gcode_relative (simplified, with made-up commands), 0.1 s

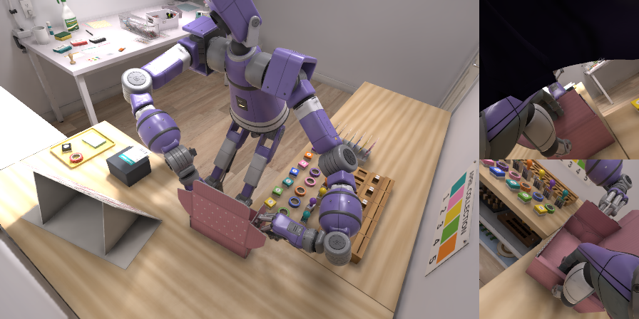R 434 123 35, 2 -12 -99, -14 98 -12, 4, tips 16 40 122, 23 59 124, 10 58 123, -11 44 56. L 418 362 99, 4 -57 -82, -7 82 -57, 43, tips 15 -17 124, 24 -76 125, 6 -75 125, -10 -40 66. Base. Camera 890 503 838, -63 -36 -69, -56 82 9

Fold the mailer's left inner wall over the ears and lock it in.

T1 G91 G1 X0.0 Y0.0 Z0.0 A0.0 B0.0 C0.0 S0.0
T2 G91 G1 X-0.8 Y-6.8 Z-3.8 A0.0 B0.0 C0.0 S44.2
